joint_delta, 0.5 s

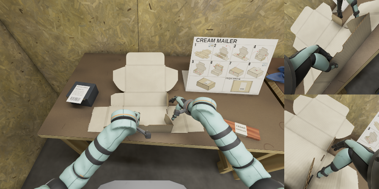R joints 18 26 -21 110 44 -80 65, 482 -149 837, 4 32 -95, 100 -3 4, 81, tips 15 -9 104, 18 89 104, 3 89 105. L joints 20 7 -37 115 35 -116 74, 391 27 837, -9 -1 -100, -98 16 8, 0, tips 14 -31 104, 18 -41 105, 5 -40 102. Torso joints 269. Base. Head 0 45. Camera 122 0 1392, 63 0 -77, 0 -100 0

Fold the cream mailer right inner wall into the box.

R333613670446677825321500t498498500i499500500m500500500 L499506494491493515498500t503468482i497522487m500505497 B500500500
